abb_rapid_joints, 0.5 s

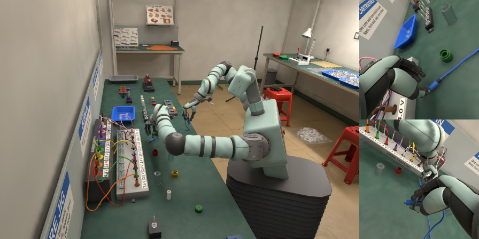R joints 140 69 -91 129 102 -67 99, 483 -34 152, -9 18 -98, 93 36 -1, 4, tips 13 31 104, 20 46 105, 4 49 105. L joints 106 47 -70 86 89 -73 59, 681 32 49, 1 1 -100, -88 48 0, 22, tips 13 -22 105, 21 -57 105, 5 -56 105. Torso joints 72. Base. Camera 207 1131 747, 24 -86 -45, -95 -30 5
T_ROB_R: MoveAbsJ [139.5,69.0,-91.2,129.4,102.5,-66.7,99.4], vmax, fine, tool0;
T_ROB_R: g_MoveTo 4.1;
T_ROB_R: Set_thumb [12.8,30.7,104.4];
T_ROB_R: Set_index [20.3,45.7,105.3];
T_ROB_R: Set_middle [4.4,49.1,104.8];
T_ROB_L: MoveAbsJ [105.8,46.8,-70.3,85.8,88.6,-73.2,59.0], vmax, fine, tool0;
T_ROB_L: g_MoveTo 21.6;
T_ROB_L: Set_thumb [12.5,-22.0,104.8];
T_ROB_L: Set_index [20.6,-56.6,105.5];
T_ROB_L: Set_middle [4.8,-55.7,105.3];
Set_torso [71.6];
Set_base [0.0,0.0,0.0];

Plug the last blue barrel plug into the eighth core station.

T_ROB_R: MoveAbsJ [139.2,68.8,-91.4,129.4,102.1,-66.5,99.5], vmax, fine, tool0;
T_ROB_R: g_MoveTo 0.0;
T_ROB_R: Set_thumb [13.6,39.3,101.6];
T_ROB_R: Set_index [19.5,42.9,104.4];
T_ROB_R: Set_middle [4.4,42.9,102.0];
T_ROB_L: MoveAbsJ [102.9,45.6,-72.6,85.6,83.7,-68.9,59.8], vmax, fine, tool0;
T_ROB_L: g_MoveTo 21.7;
T_ROB_L: Set_thumb [12.7,-22.1,104.8];
Set_torso [72.8];
Set_base [0.0,-0.1,0.0];
